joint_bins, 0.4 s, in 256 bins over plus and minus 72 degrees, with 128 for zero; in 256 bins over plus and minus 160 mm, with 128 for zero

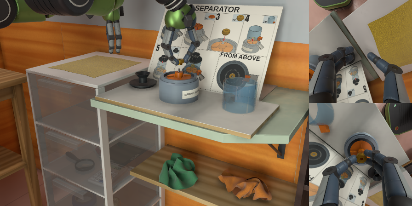R joints -26 31 68 -28 -70 -135, 661 12 134, 0 -1 -100, -96 28 0, 16, tips 0 -17 145, 12 16 147, -12 17 147. L joints -2 15 93 -39 -96 -111, 573 273 137, 0 0 -100, 26 97 0, 32, tips 0 25 145, 12 -24 147, -12 -24 146. Torso joints 752. Camera 88 -741 354, 50 79 -35, 84 -54 -2

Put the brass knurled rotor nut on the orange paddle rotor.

128 128 128 130 131 125 3 128 128 128 128 128 128 128 128 128 128 128 128 128 128 128 66 128 128 128 128 128 128 128 128 128 128
